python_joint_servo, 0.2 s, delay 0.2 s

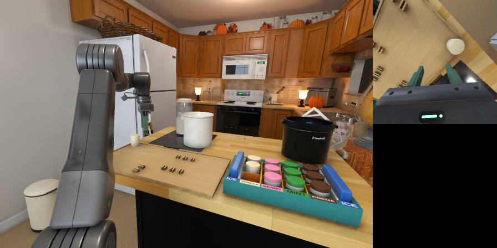R joints -62 40 48 0 92 76, 400 500 125, 0 0 -100, 24 97 0, 57. Torso joints 357. Base. Camera 66 -331 337, 56 80 -22, 82 -57 2
arm.servo_j([-1.081, 0.698, 0.832, 0.000, 1.614, 1.323])
arm.gripper.move(0.057)
torso.move(0.357)
base.move(0.000, 0.000, 0.000)

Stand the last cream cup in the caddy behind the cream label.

arm.servo_j([-1.163, 0.839, 0.631, 0.004, 1.669, 1.404])
